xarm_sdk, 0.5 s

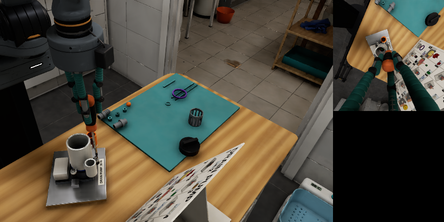R 452 79 240, 1 3 -100, 21 98 3, 31. Base. Camera 880 -180 672, -47 60 -65, 74 67 8
arm.set_servo_cartesian([452.2, 79.3, 240.3, 178.3, 0.0, 167.8])
arm.set_gripper_position(205)
base.move(0.0, 0.0, 0.0)

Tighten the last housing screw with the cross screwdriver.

arm.set_servo_cartesian([448.5, 80.3, 238.2, 178.7, -0.1, 107.2])
arm.set_gripper_position(122)
